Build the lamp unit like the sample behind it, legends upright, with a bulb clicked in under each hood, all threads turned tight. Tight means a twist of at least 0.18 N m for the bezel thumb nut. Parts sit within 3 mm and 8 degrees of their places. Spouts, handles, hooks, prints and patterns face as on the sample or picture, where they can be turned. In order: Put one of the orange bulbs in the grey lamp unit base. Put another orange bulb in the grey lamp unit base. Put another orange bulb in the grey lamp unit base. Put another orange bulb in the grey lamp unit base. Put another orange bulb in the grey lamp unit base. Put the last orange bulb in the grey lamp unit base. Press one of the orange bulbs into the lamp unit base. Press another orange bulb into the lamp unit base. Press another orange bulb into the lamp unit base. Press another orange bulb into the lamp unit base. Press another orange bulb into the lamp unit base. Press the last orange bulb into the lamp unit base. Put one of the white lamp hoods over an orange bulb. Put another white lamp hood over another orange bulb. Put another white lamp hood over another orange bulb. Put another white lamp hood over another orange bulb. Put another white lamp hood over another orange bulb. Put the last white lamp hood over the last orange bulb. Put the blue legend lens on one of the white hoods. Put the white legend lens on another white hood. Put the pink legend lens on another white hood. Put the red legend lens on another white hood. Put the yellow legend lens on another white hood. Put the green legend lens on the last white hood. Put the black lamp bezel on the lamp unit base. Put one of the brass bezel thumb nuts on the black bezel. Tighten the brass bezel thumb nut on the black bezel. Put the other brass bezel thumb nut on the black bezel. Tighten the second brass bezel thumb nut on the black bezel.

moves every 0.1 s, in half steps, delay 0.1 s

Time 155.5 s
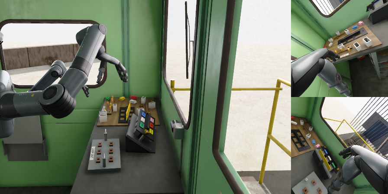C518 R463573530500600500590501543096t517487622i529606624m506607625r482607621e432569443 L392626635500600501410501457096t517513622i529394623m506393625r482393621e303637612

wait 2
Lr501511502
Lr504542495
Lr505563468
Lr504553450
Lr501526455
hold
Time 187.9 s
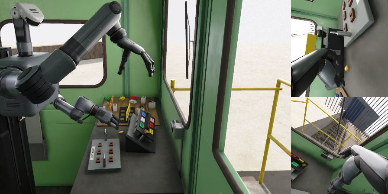C518 R493554487499600500600501496096t517487622i529606623m506607625r482607621e424549425 L461649568556571543428515568011t517473608i526434609m506457575r487460567e354624626

L509500503500502500500
L519502503
L525504504
L525504504500502500500
L523504504
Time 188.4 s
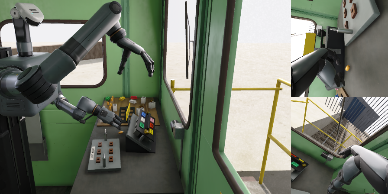C518 R493554487499600500600501496096t517487622i529606623m506607625r482607621e424549425 L465650569556571543429515569011t517473608i526434609m506457575r487460567e357624626

L521508503500502498500
L516516501
L508522501498502500500
L502524502
L500522500
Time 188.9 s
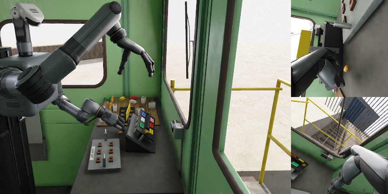C518 R493554487499600500600501496096t517487622i529606623m506607625r482607621e424549425 L469654569557571541430515570011t517473608i526434609m506457575r487460567e360625626

L500518500
L500512498
L500508500
hold
hold
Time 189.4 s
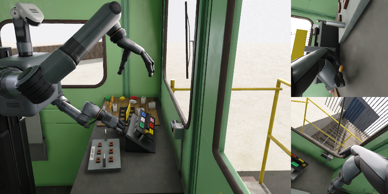C518 R493554487499600500600501496096t517487622i529606623m506607625r482607621e424549425 L469657570557571541431515570011t517473608i526434609m506457575r487460567e359625625

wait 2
L500502500
hold
L500504500
hold
L498504500
hold
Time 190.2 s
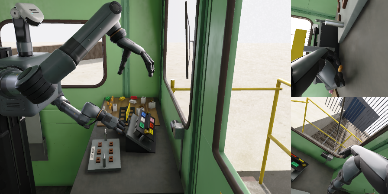C518 R493554487499600500600501496096t517487622i529606623m506607625r482607621e424549425 L469658570557571541431515570011t517473608i526434609m506457575r487460567e359625625

L500504500
hold
L500504500
hold
L500500500
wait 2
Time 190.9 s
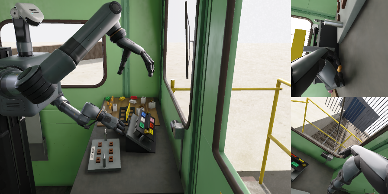C518 R493554487499600500600501496096t517487622i529606623m506607625r482607621e424549425 L469659569557571541431515570011t517473608i526434609m506457575r487460567e359626625

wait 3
Lt500498500i500502500
Lt500495500i499505500
hold
Li499505500
Li499505500
Lt500499500i500505500
Lt500499500i500505500
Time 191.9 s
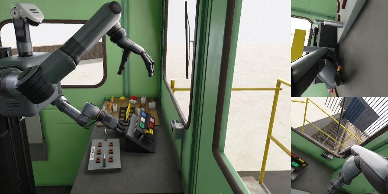C518 R493554487499600500600501496096t517487622i529606623m506607625r482607621e424549425 L469658569557571541431515570003t517468608i525441609m506457575r487460567e359626625

Lt500497500i500500501
Lt500499499i500501499m500500499
Lt501497498i500503498m500500497r500500497
Lt501498498
Li500503499m500500497r500500497
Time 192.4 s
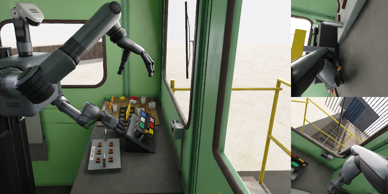C518 R493554487499600500600501496096t517487622i529606623m506607625r482607621e424549425 L469658569557571541431515570001t517468607i525443609m506457574r487460566e359626625

Lt500498500m500500497r500500497
L500496500m500500497
L500490500r500499498
L500490500m500500498
hold
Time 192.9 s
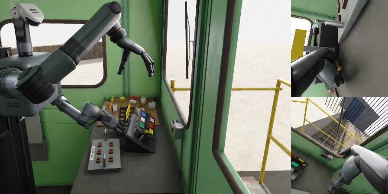C518 R493554487499600500600501496096t517487622i529606623m506607625r482607621e424549425 L469657569557571541431515570001t517468608i525443609m506457570r487459561e359625625

hold
hold
L500480500
L500456500
L500430500500498502500
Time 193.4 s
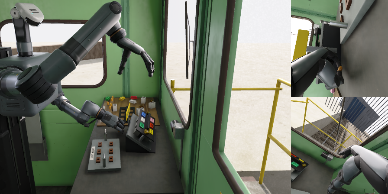C518 R493554487499600500600501496096t517487622i529606623m506607625r482607621e424549425 L469654569557571541431515570001t517468608i525443609m506457568r487459561e359625625

L500412502497496505500
L504402501488490514500
L504404501481486523500
L501422496483486523500
L501442492486488516500t501497499i500503499e536542421
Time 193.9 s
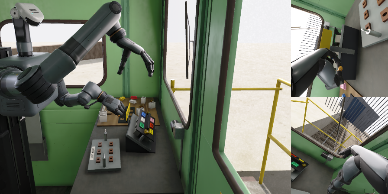C518 R493554487499600500600501496096t517487622i529606623m506607625r482607621e424549425 L470631570545581538424513563001t517468608i525443609m506457568r487459561e369627625

L501454494488490514500e508560363
L499458494488490514500e513550354
L494452477484488517500t501496499i500504499m500499499r500500499e554524398
L491446457477484522500t501496498i500504498e593502447
L485458442474480525500m500499498r500500498e595492471
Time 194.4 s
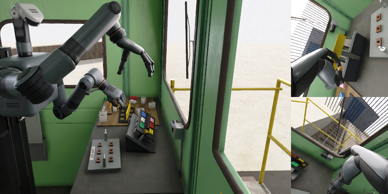C518 R493553486500600500600500496096t517487622i529606623m506607625r482607621e424550425 L468619565529591530416509553001t517468608i525444609m506456568r487459561e378638598

L481478430472480527500t501496498m500500498r500499498e573488478
L475496423472480525500e550490486
L475506421469480521500i500504498e536492498
L475512423469480521500e525494506
L478514425467480520500e518492509
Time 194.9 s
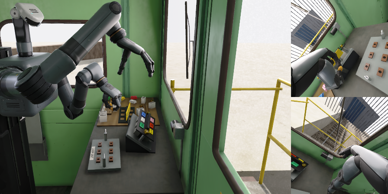C518 R493554487499600500600501496096t517487622i529606624m506607625r482607621e424550425 L462616545504600506406502535001t517467607i525444609m506456566r487458559e396635593

L478518427465480520500m500500499e508494513
L476522427464480518500e495502507
L476532429464480516500e477506508
L477544433464480514500e452514502
L479558445464480514500e425518500
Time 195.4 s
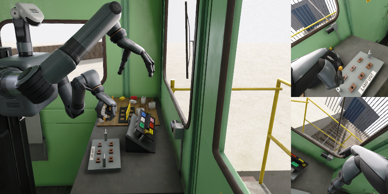C518 R493554487499600500600501496096t517487622i529606623m506607625r482607621e424549424 L454624522489595471402493517001t517467607i525444609m506456565r487458559e394635595

L482568452463480512500
L483576458465482510500
L486580464471484507500
L490570473480490503500
L493556483
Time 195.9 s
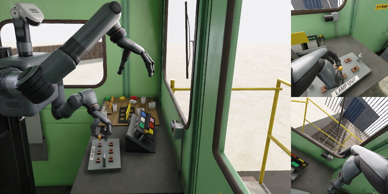C518 R493553487499600500600501496096t517487622i529606623m506607625r482607621e424549425 L450641511487583446401488505001t517467607i525444609m506456565r487458559e376638596

L496538490t501497499
L500522498t500498500i500503499m500500501
L500512500m500500502r500501501
L500508500i500503498m500500503r500501502
L500504500t501497499
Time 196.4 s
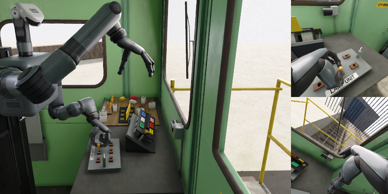C518 R493554487499600500600501496096t517487622i529606623m506607625r482607621e424549425 L450649509487582444401488505001t517468608i525444609m506456567r487458559e370637597

hold
hold
L500502502
L500504502
L498506502
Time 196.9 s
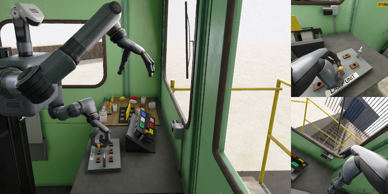C518 R493554487499600500600501496096t517487622i529606623m506607625r482607621e424549424 L450650509487582444401488505001t517468608i525444609m506456568r487459560e370637597

L498506502
L498506500
L500506500
hold
hold
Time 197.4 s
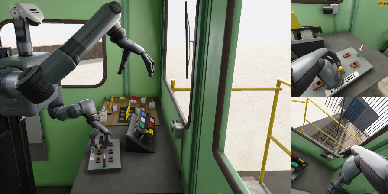C518 R493554487499600500600501496096t517487622i529606623m506607625r482607621e424549424 L450651510487582444401488505001t517468608i525444609m506456568r487459560e369637597

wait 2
L498500500
hold
L498502502
hold
L500504500
L500504500
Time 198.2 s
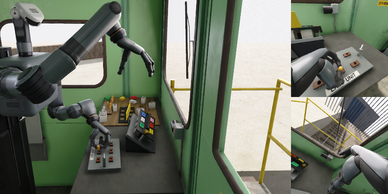C518 R493554487499600500600501496096t517487622i529606623m506607625r482607621e424549424 L449652510487582444401488505001t517468608i525444609m506456568r487459560e369637598

L500504500
L500500500
hold
hold
hold
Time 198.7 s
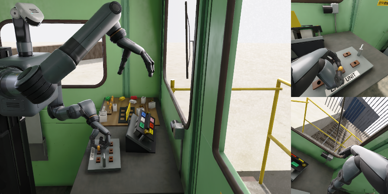C518 R493554487499600500600501496096t517487622i529606623m506607625r482607621e424549424 L449652510487582444401488505001t517468608i525444609m506456568r487459560e369637598

hold
hold
L500496500
L500492500
L500492500
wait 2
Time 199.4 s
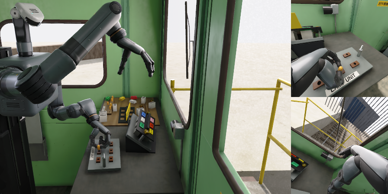C518 R493554487499600500600501496096t517487622i529606623m506607625r482607621e424549425 L449651510487582444401488505001t517468608i525444609m506456568r487459560e369637597

hold
hold
hold
L500502500
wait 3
L500500498
hold
L500500500
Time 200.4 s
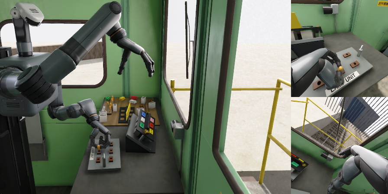C518 R493554487499600500600501496096t517487622i529606623m506607625r482607621e424549424 L449651510487582444401488505001t517468608i525444609m506456568r487459560e369637597

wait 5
L498502500
L498504502
L500504502
L500504500
L500504500
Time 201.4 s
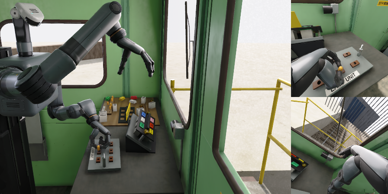C518 R493554487499600500600501496096t517487622i529606623m506607625r482607621e424549424 L449652510487582444401488505001t517468608i525444609m506456568r487459560e369637598

hold
L500500500
hold
hold
hold
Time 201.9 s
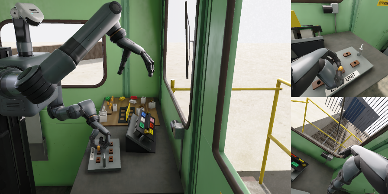C518 R493554487499600500600501496096t517487622i529606623m506607625r482607621e424549424 L449652510487582444401488505001t517468608i525444609m506456568r487459560e369637598

hold
hold
L500498500
L502496500
L502496498
L502498498
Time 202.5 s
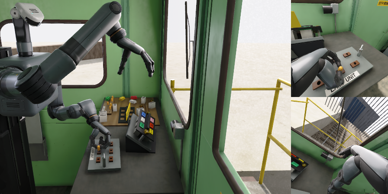C518 R493554487499600500600501496096t517487622i529606623m506607625r482607621e424549424 L450651510487582444401488505001t517468608i525444609m506456568r487459560e369637597

L502500498
hold
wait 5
L500502500
L500504500
hold
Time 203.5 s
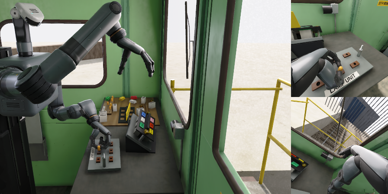C518 R493554487499600500600501496096t517487622i529606623m506607625r482607621e424549424 L450652509487582444401488505001t517468608i525444609m506456568r487459560e369637597

L500500500
hold
hold
hold
hold
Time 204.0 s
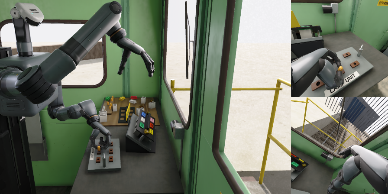C518 R493554487499600500600501496096t517487622i529606623m506607625r482607621e424549424 L450652509487582444401488505001t517468608i525444609m506456568r487459560e369637597

hold
L498498500
L498496500
L498496502
hold
hold
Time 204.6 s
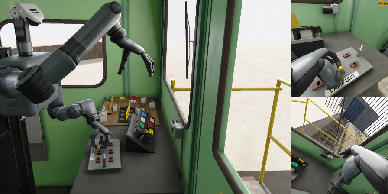C518 R493554487499600500600501496096t517487622i529606623m506607625r482607621e424549424 L450651510487582444401488505001t517468608i525444609m506456568r487459560e369637597

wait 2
L500502500
hold
L500502502
L500502502
L500504502
hold
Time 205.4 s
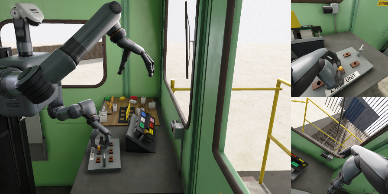C518 R493554487499600500600501496096t517487622i529606623m506607625r482607621e424549424 L450652510487582444401488505001t517468608i525444609m506456568r487459560e369637598

L498504500t500497499i500502500m500500501r500500501
hold
L500504500
L500504502
L500500500
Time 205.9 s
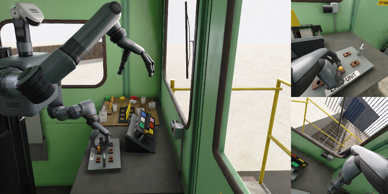C518 R493554487499600500600501496096t517487622i529606623m506607625r482607621e424549424 L450653510487582444401488505001t517468608i525444609m506456569r487459561e368637598

hold
hold
hold
hold
hold
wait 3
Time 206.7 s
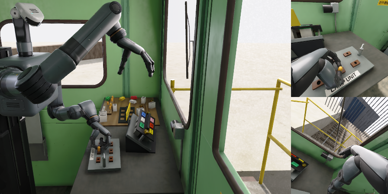C518 R493554487499600500600501496096t517487622i529606623m506607625r482607621e424549425 L450653510487582444401488505001t516468608i525444610m506456569r487459561e368637598

L498500502
hold
hold
hold
Lt500499499i500501499
Lt500501500i500499500
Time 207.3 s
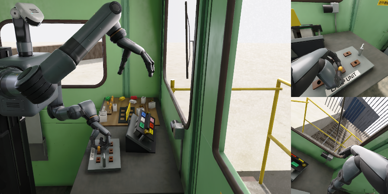C518 R493554487499600500600501496096t517487622i529606623m506607625r482607621e424549424 L449653510487582444401488505001t516467608i525444610m506456569r487459561e368637598

L500500500
Lt500502500i500498500
Lt500503500i500497500
L500500500t500505500i500495500
Lt501507500i501491500m500500503r500501503
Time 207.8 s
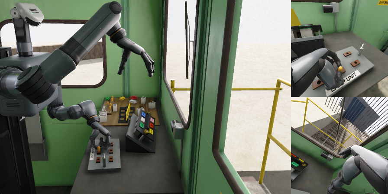C518 R493554487499600500600501496096t517487622i529606623m506607625r482607621e424549424 L450653510487582444401488505005t516470608i525441610m506456569r487459561e368637598

Lt501504500m500500504r500501504
Lm500500505r500501504
hold
Li500500499r500500502
Lm500500501
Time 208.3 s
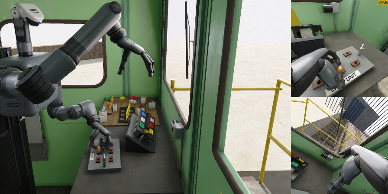C518 R493554487499600500600501496096t517487622i529606623m506607625r482607621e424549424 L450653510487582444401488505014t517475608i526432610m506456574r487460566e368637598

L500486500
L500470502
L500458502
L500454502
L500454502
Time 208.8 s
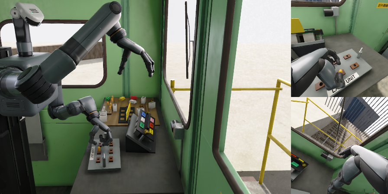C518 R493554487499600500600501496096t517487622i529606623m506607625r482607621e424549425 L450646511487582444401488505014t517475608i526433609m506456575r487460567e370637597

L500460502e525500502
L500476502e522500511
L500490502e511500506
Le502500502
hold
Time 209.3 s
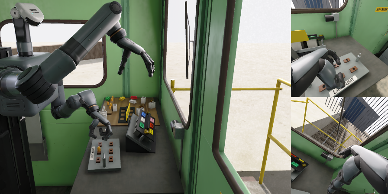C518 R493554487499600500600501496096t517487622i529606623m506607625r482607621e424549424 L450639511487582444401488505014t517475608i526433609m506456575r487460567e374638597

hold
Lt500501502i500497504m500500502
Lt500509511i501487513m500497518
Lt499524515i502472516m500482538
Lt500533512i503468510m500449546
Lt500528505i502475502m500445533
